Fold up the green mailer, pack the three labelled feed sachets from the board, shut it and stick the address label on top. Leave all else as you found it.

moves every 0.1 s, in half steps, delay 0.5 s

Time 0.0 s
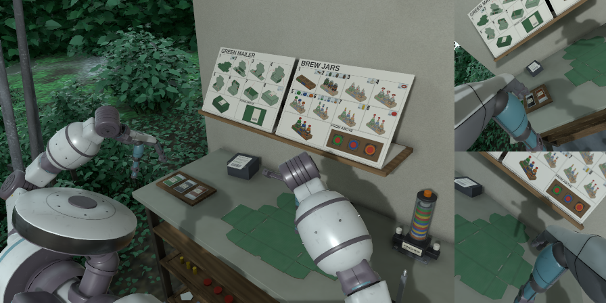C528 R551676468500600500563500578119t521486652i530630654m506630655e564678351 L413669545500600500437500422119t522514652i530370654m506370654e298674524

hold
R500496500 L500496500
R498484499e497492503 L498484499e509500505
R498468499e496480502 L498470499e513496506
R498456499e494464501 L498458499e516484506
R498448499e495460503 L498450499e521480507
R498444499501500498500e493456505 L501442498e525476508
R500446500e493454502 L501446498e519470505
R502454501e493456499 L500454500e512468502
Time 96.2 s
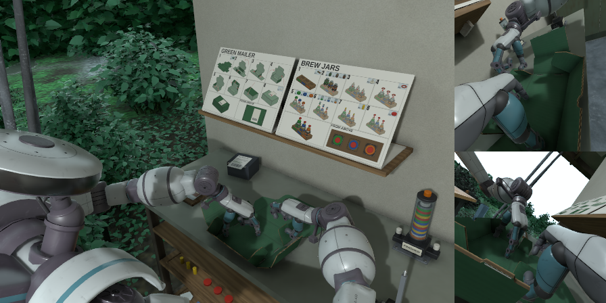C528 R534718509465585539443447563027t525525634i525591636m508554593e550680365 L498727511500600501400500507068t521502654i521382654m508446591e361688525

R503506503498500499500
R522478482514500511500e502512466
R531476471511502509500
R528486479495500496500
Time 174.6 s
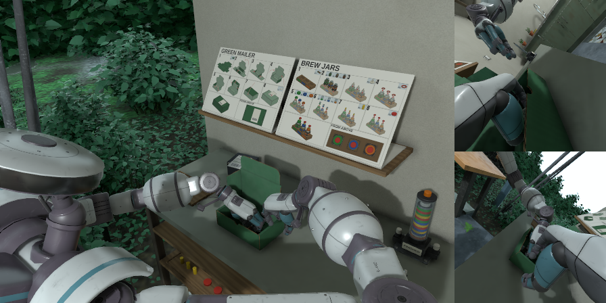C528 R529697482505597524426488566025t521527653i522589655m509555593e559636343 L511730518543590506430529566000t524458634i527433636m509446591e362697520

hold
hold
L502498501t500504503i499495503
Lt499514509i497482508m500500501
L500496500t496522511i495472510m500500502
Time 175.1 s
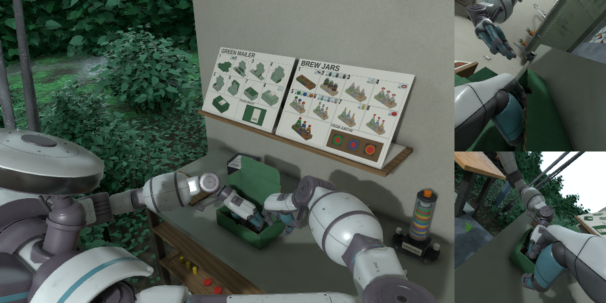C528 R529697482505597524426488566025t521527653i522589655m509555593e559636343 L511730518543590506430529566000t524458634i527433636m509446591e362697520

Lt498522509i496474508
L497504503t498523506
R500502503 L499510504t498522505
L499512504500500500500t499523504
L499512504t498522503
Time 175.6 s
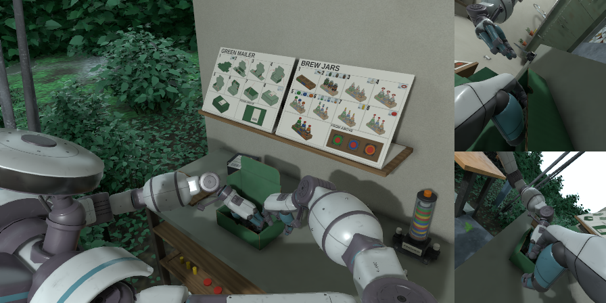C528 R529697482505597524426488566025t521527653i522589655m509555593e559636343 L511729519543590506430529566005t524461637i526426640m509446591e362697520

Lt499521502
L498514506t501517501
L499514504t506514500
L500512503t508511500
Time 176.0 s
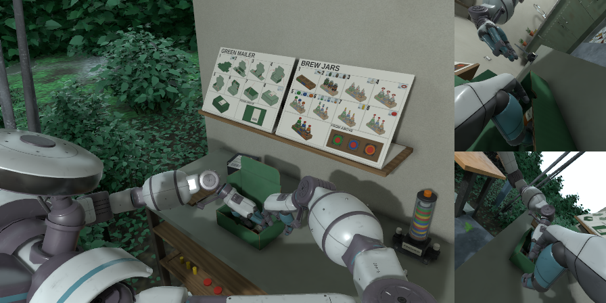C528 R529697482505597524426487566025t521527653i522589655m509555593e559636343 L511727518543590506430529566031t520475643i522400648m509446593e363696521

L499510502t508508500
L497508500t508503499
L498502499t507500499
L498496499t507497499
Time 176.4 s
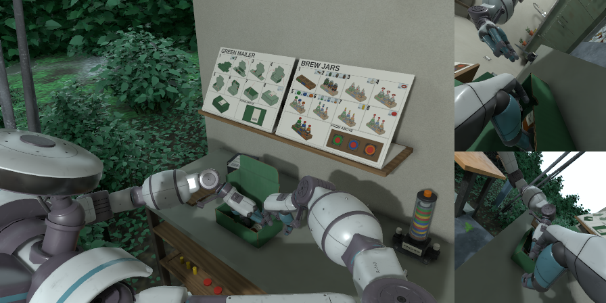C528 R528697482505597524426488566025t521527653i522589655m509555593e559636344 L511726518543590507430528566043t515486645i522400648m509446593e362696521

L500490497t505495499
L498480499t500495500
L497470500502500501500t497496501
L489454507505500512500t497497502
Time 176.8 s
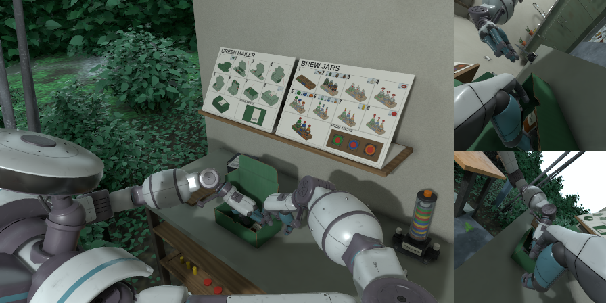C528 R529697482505597524426488566025t521527653i522589655m509555593e559636344 L511725519543590508430528566047t519491644i522400648m509446593e362695521

L480440515510502526500t498499502e519430534
L466436526511502530500
L452446533511502530500
L436462540508502528500
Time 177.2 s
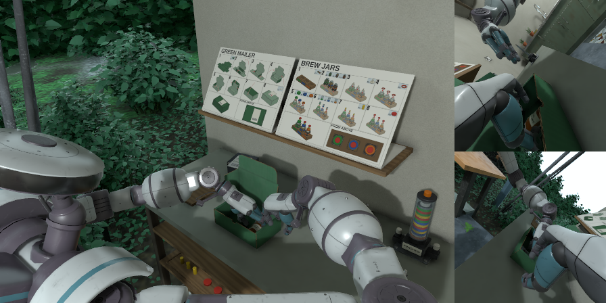C528 R529697482505597524426488566025t521527653i522589655m509555593e559636344 L511723518543590506430529566043t525486643i522400648m509446593e362695521

L425470547506502524500
L418484559504500514500e447466514
L417492566e436476509
L415498572500500503500e429486504
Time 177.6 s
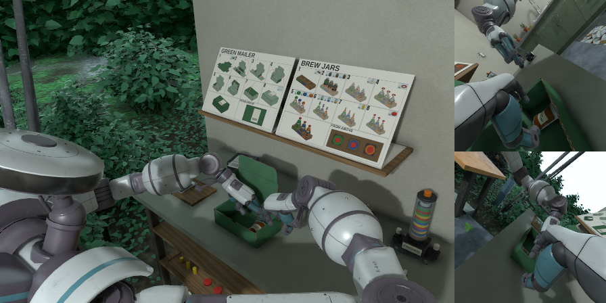C528 R529697482505597524426488566025t521527653i522589655m509555593e559636344 L507713521531594512428515568040t522483646i522400648m509446593e365684527

L417498572e435490501
L419496573e437488497
L422498573e440486497
L426506577497500503500e453488497
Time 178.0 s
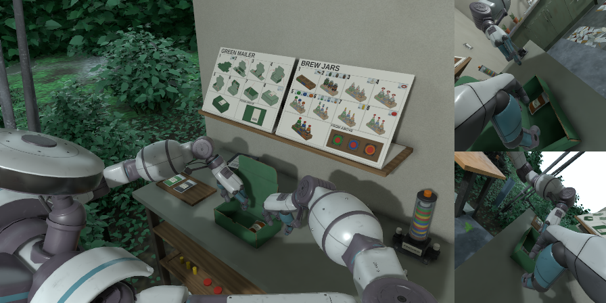C528 R529697482505597524426487566025t521527653i522589655m509555593e559636343 L491706531516597517427501569040t522484646i522400648m509446593e358674531

L434514583496500505500e470492499
L440514588496500505500e483492499
L442518589496498505500e490494500
L442518589496498505500e497496500
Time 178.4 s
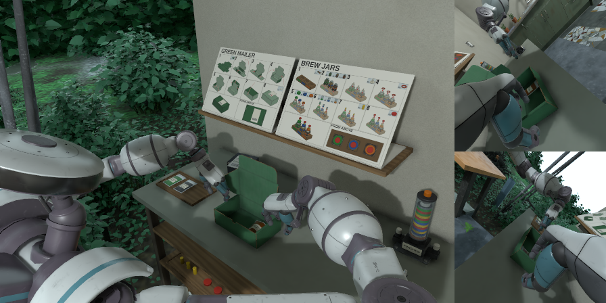C528 R529697482505597524426487566025t521527653i522589655m509555593e559636343 L472705547516597517427500569040t522484646i522400648m509446593e341671531

L440520588495500506500e505492504
L441518587
L443518588498500506500
L443516588498500506500
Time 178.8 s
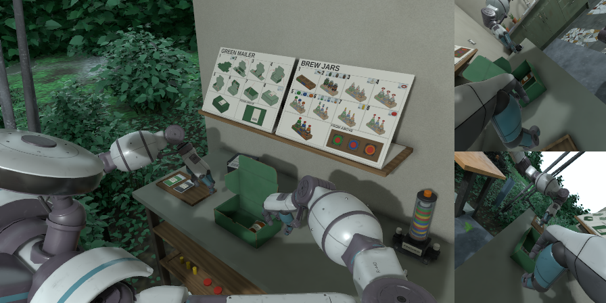C528 R529697482505597524426488566025t521527653i522589655m509555593e559636343 L459707562514598515428500569040t522484646i522400648m509446593e337670530

L444520586496500507500
L456538572
L472552552499498504500e530496504
L487540528e519500502
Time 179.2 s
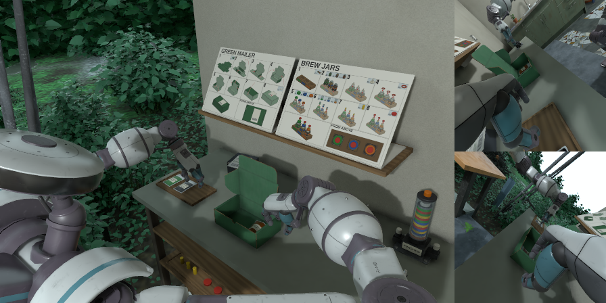C528 R529697482505597524426488566025t521527653i522589655m509555593e559636343 L447711580511599511427501569040t522484646i522400648m509446593e337669531

hold
hold
hold
hold
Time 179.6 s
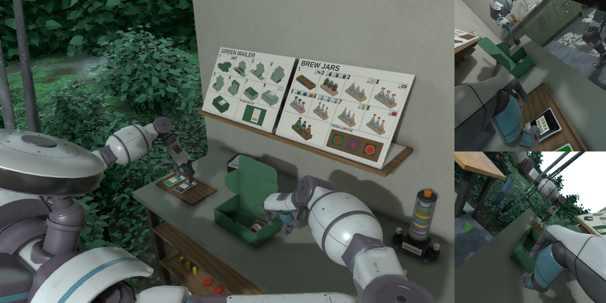C528 R529697482505597524426488566025t521527653i522589655m509555593e559636344 L435716597509599508428501569040t522484646i522400648m509446593e343668532

hold
L500508500t501497494i501503494
L501514498t501495492i502507489
L503518497t501495492i501504492
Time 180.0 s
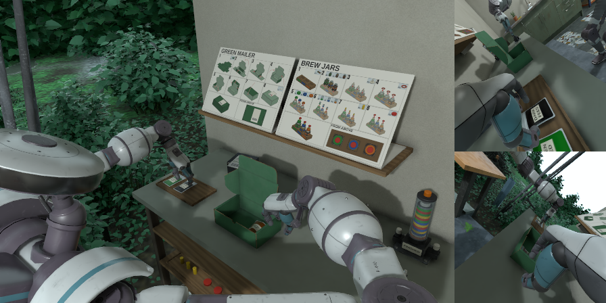C528 R529697482505597524426488566025t521527653i522589655m509555593e559636344 L433721600507599508427500568040t522484646i522400648m509446593e345668532

L504516498t501495493i501504494
L501516498t501496495i501503497
L501518498t500499499i500499500
L501518498t500496501i500504499m500500498
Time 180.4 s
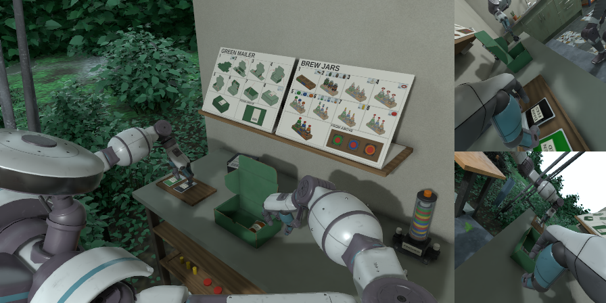C528 R529697482505597523426488566025t521527653i522589655m509555593e559636344 L433722600507599508427500568039t522482644i522401646m509446593e345668532

L503518497t500501500i500500499m499500500
L503522500t500501501i500500499
L502526501t501493496i501507497m500500498
L502520501t500501499i500501500m500500501
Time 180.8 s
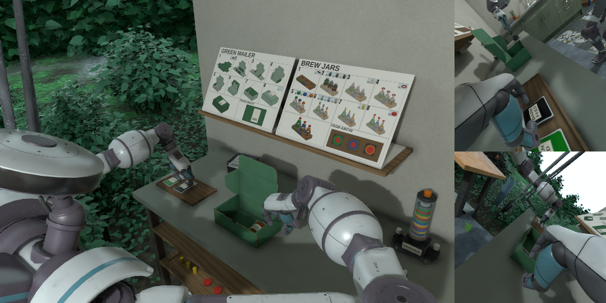C528 R529697482505597523426488566025t521527653i522589655m509555593e559636343 L434725600507599508427500568028t524476634i524408636m509446593e346669532

Lt500499499i500502500m500500501
Lt501497500i501504500m500500499
L502508501t501495499i501505499m500501496
Lt501496500i501504500
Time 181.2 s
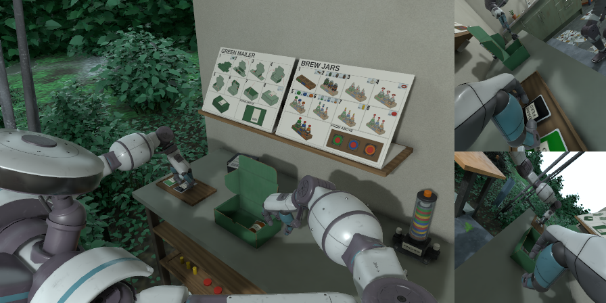C528 R529697482505597524426488566025t521527653i522589655m509555593e559636344 L434729600507599508427500568027t524475635i525409635m508446593e346671531

Lt500496500i500504500m500500496
Lt500495500i500505500m501500496
Lt501495499m501500496
Lt501494499i501506499m500500496
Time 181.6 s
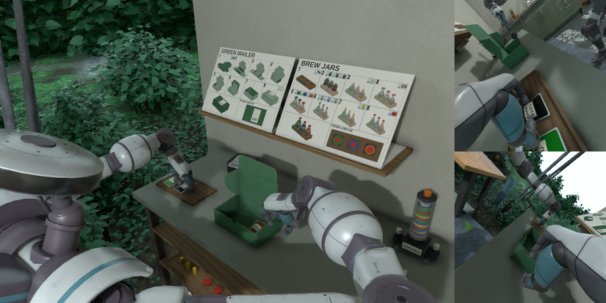C528 R529697482505597524426488566025t521527653i522589655m509555593e559636343 L435731600507599508427500568022t524472633i525413634m508446592e347672531

Lm500500496
Lt501495500i501505499m500500496
Lt501495500i501504499m500499497
Li501504499m500499498
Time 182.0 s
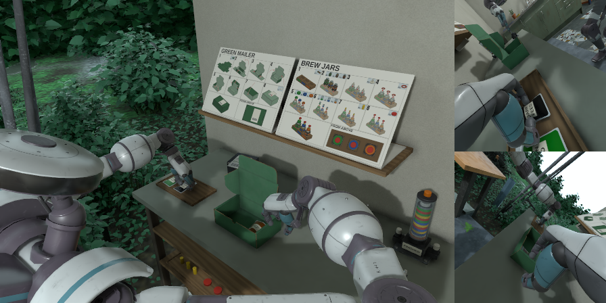C528 R529697482505597524426488566025t521527653i522589655m509555593e559636343 L435731600507599508427500568019t524470632i526416634m508446587e347672531

Lt501496500i500504500m500498498
L501504498t501496500
Lt501496500i500503500
L500504500t501495500i501503500
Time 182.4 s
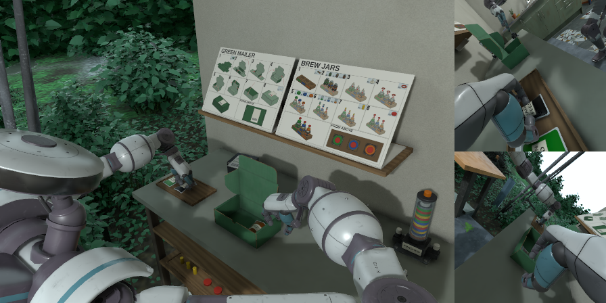C528 R529697482505597524426488566025t521527653i522589655m509555593e559636344 L435731600507599508427500568012t524466631i526420634m509447582e347672531

Li501504499
Lt500495499
Li500504499
Lt500496499
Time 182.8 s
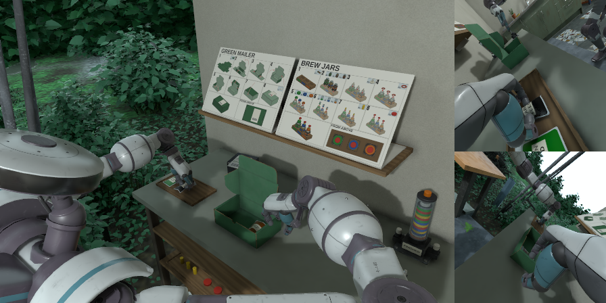C528 R529697482505597524426488566025t521527653i522589655m509555593e559636344 L435731600507599508427500568008t524462631i527424633m509444579e347672531

L501502498t500496500i500503500
Lt501495500i501503500
Li501503499
Lt501495499i501504499
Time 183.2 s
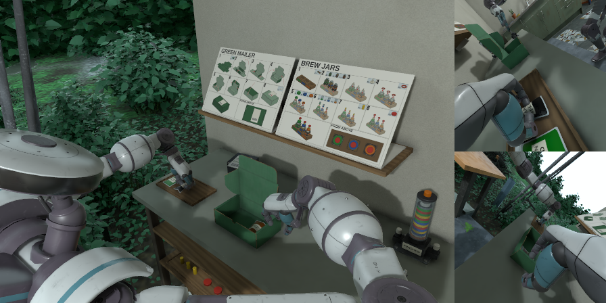C528 R529697482505597524426488566025t521527653i522589655m509555593e559636344 L434731600507599508427500568004t524460632i527427633m509444579e347672531

Lt500495499i500504499
hold
Lt500495498i500503499
L500500500
L498484499t501495499i501503500
